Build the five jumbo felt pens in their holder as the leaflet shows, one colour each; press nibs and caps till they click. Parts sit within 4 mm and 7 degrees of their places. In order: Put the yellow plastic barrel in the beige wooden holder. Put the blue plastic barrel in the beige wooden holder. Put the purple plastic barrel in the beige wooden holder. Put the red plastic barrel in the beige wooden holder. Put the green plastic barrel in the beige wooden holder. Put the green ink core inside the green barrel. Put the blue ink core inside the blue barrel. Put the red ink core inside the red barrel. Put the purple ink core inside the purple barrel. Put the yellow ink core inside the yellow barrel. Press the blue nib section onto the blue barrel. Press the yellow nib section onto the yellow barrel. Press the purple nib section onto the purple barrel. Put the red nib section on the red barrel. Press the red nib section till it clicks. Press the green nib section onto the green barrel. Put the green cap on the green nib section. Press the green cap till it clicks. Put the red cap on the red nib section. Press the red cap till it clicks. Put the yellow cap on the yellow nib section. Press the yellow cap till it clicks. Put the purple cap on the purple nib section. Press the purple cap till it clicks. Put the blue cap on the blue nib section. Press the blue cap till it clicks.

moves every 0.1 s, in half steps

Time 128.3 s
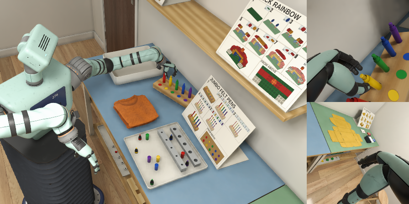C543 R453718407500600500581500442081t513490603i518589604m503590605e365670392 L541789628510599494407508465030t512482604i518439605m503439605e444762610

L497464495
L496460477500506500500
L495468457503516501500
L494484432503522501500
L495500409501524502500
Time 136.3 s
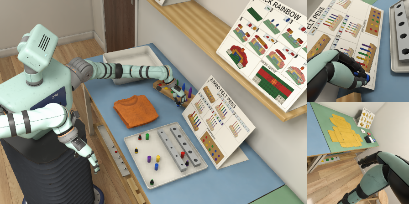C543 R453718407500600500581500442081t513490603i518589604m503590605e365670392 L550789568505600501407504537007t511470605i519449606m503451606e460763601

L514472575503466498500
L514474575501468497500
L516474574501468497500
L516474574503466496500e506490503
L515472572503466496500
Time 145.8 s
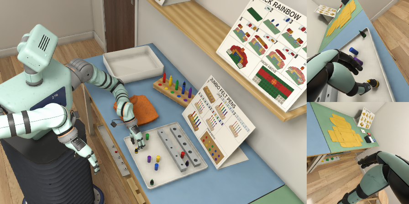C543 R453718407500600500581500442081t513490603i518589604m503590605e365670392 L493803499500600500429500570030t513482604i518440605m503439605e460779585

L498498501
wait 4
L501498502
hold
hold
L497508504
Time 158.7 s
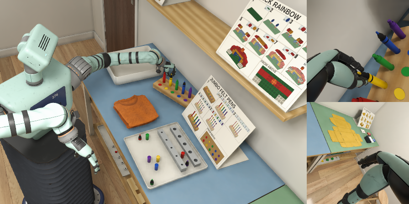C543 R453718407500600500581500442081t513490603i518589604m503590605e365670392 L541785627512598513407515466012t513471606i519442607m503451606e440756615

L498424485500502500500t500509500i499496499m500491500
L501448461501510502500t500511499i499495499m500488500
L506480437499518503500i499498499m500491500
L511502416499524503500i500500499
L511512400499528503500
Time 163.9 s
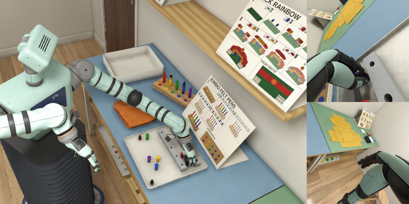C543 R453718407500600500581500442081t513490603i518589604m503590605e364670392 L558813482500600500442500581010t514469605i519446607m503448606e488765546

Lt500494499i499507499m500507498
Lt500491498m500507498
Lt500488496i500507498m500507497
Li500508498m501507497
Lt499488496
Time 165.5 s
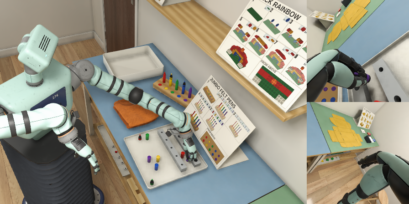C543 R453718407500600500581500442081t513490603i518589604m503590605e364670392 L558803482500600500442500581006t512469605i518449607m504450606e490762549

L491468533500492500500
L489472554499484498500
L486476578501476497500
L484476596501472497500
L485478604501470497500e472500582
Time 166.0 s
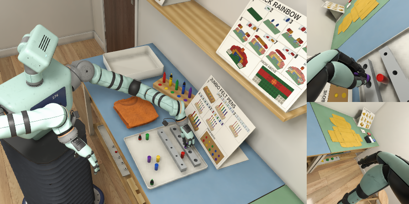C543 R453718407500600500581500442081t513490603i518589604m503590605e364670392 L556796499503600500429502570006t511469605i518449607m504450606e486762567

L487478604502470499500e471496576
L491478603502470499500e471488571
L495478603501470497500
L498476604501470497500
L501476605501470497500
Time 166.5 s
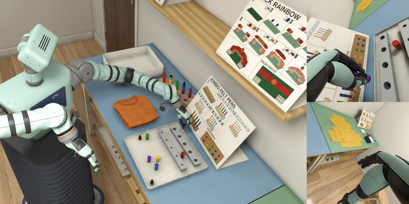C543 R453718407500600500581500442081t513490603i518589604m503590605e364670392 L554790528505600502412504547006t511469605i518449607m504450606e477758588

L503476604501470497500
L507476604503468498500
L512476603503468498500
L513476602503470496500e479486528
L515476601503470496500
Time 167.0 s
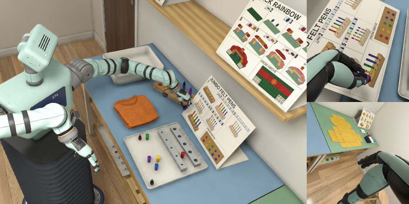C543 R453718407500600500581500442081t513490603i518589604m503590605e365670392 L557784557507600504402506519006t511469605i518449607m504450606e470752600

L520476601503468496500
L524478601501468497500
L526478600501470497500
L528476599503470496500
L529478594503470496500
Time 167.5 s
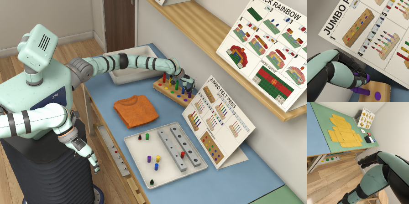C543 R453718407500600500581500442081t513490603i518589604m503590605e365670392 L564779585508599507401508490006t511469605i518449607m504450606e468747604

L525484578503472496500
L519492558503476496500
L513504543503486496500
L508512530
L503508514
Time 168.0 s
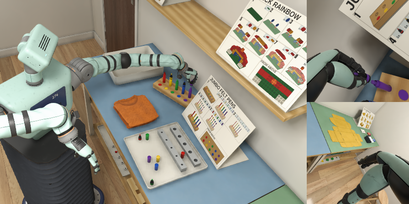C543 R453718407500600500581500442081t513490603i518589604m503590605e364670392 L570779601509599509404511474006t511469605i518449607m504450606e470746602

hold
L497498499
hold
L496498500
L496508500
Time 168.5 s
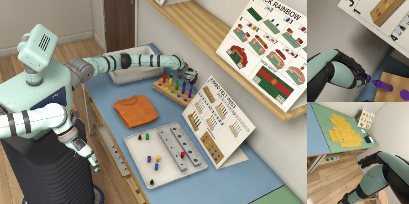C543 R453718407500600500581500442081t513490603i518589604m503590605e364670392 L570779601509599510404511474006t511469605i518449607m504450606e470746602

L496520497
L496524497502498499500
L495522498
L496514500502500499500
L499506503500502500500
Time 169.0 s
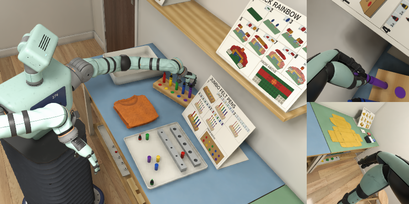C543 R453718407500600500581500442081t513490603i518589604m503590605e364670392 L570786601509599511404512474006t511469605i518449607m504450606e470749601

L502500503494500506500
L503498505488500511500
L505498509482500517500
L504498507478500519500
L498498501492500507500
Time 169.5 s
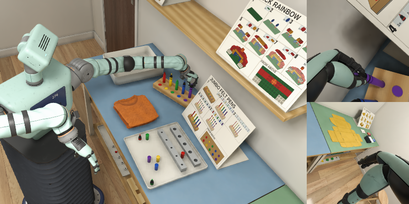C543 R453718407500600500581500442081t513490603i518589604m503590605e364670392 L571787602497600497404496473006t511468605i518449607m504451606e476747596

L494500497510500492500
L489502492520500482500
L488502491521500479500
L492500493513500486500
hold
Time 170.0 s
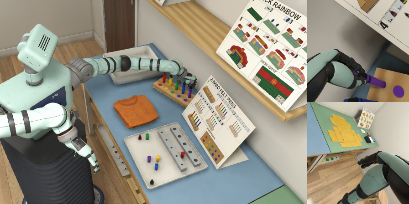C543 R453718407500600500581500442081t513490603i518589604m503590605e364670392 L570788601509599510404512474006t511468605i518449607m504451606e470750601

hold
hold
L496500500
L496506500
L497510499
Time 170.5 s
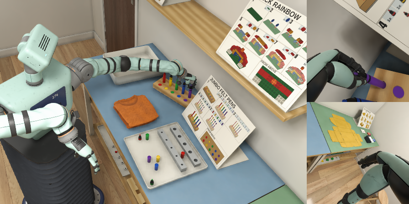C543 R453718407500600500581500442081t513490603i518589604m503590605e364670392 L570789601510599511404512474006t511468605i518449607m504452606e470750601

L497514499t500497499m500504499
L498516501t500496498
L498520501t500496498
Lt500494498
L497516502t501490497m501503499
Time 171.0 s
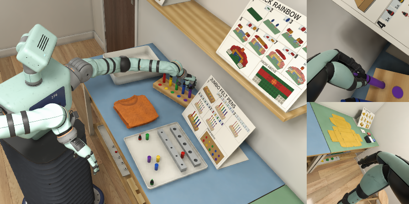C543 R453718407500600500581500442081t513490603i518589604m503590605e365670392 L570789601511599511404513474006t511471605i518450606m503453604e470751600

L497508502t502487496m500502499
L499500503
L499490503
L497484502t500496500
L495484498t501494499
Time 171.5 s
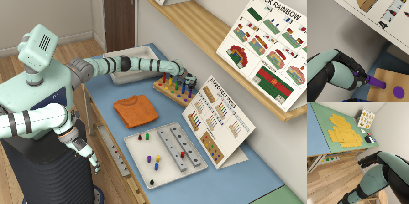C543 R454718407500600500581500442081t513490603i518589604m503590605e365670392 L570789601509599510404512474006t511469605i518449606m503451605e470750601

Lt501493499
Lt502489498
Lt503487497
Lt503489497
L498498501t501495498i500503499m500502499
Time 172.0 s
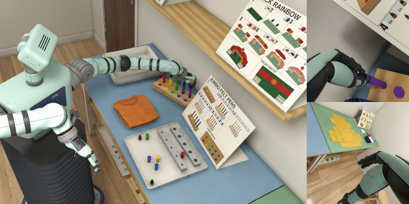C543 R453718407500600500581500442081t513490603i518589604m503590605e365670392 L570788601509599510404512474006t511469606i518449606m503451605e470750601

L498502501t499500500i500501500m500501500
L497504499t499502500i500500499m500499500
L497502499t500502500i500499500m500499500
Lt500502500i500498500m500498500
Lt500503500i500497500m500497500
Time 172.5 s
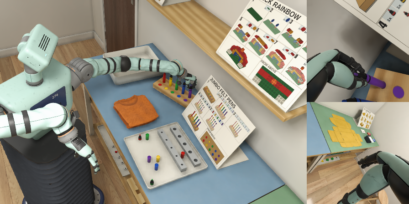C543 R453718407500600500581500442081t513490603i518589604m503590605e364670392 L570789601510599510404512474010t511472606i519448606m503450606e470750601

L496488500t501508499i499494499m500492499
L496472500t502508499m500492500
L493452495t502505499i499497499m501495500
L485434485m501499500
L472442474501506502500
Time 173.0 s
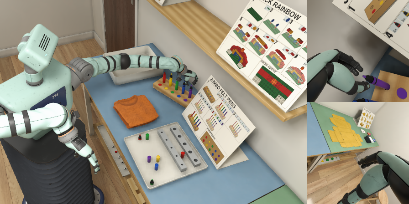C543 R453718407500600500581500442081t513490603i518589604m503590605e364670392 L569780600510599511404512474024t512479605i518443605m503442605e469746603

L461472462499518503500m500501500
L451502449497528504500
L439516435498534505500
L430520427498534505500
L426520424498534505500
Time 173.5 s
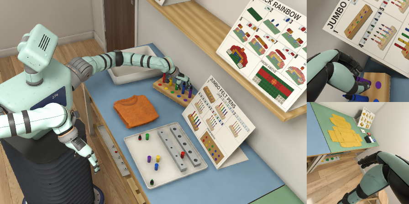C543 R453718407500600500581500442081t513490603i518589604m503590605e365670392 L555780585509599508400509499024t512479605i518443605m503443605e459748610

L427522422498536505500
L427522422497534506500
L425522423497534506500
L425522423497534506500
L428522423498536505500
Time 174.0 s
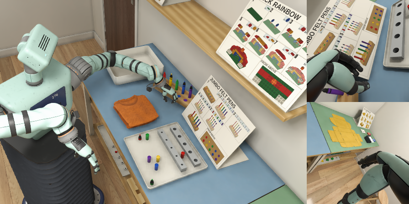C543 R453718407500600500581500442081t513490603i518589604m503590605e365670392 L537786565507600505404505528024t512479605i518443605m503443605e451751613

L428522423497536504500e486518499
L428522423496534505500e489520497
L427522422497534506500e497514495
L427520422498534505500e502512492
L427520422498534505500e505514493
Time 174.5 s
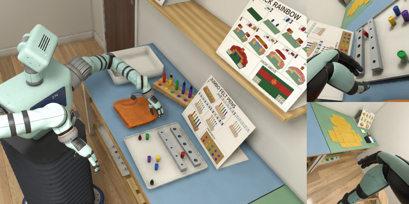C543 R453718407500600500581500442081t513490603i518589604m503590605e365670392 L515793542504600502420502559024t512479605i518443605m503443605e449755612

L431520429498536505500e511514487
L444516440497536506500
L453514448497530506500
L456516454497522504500
L463520461498514501500
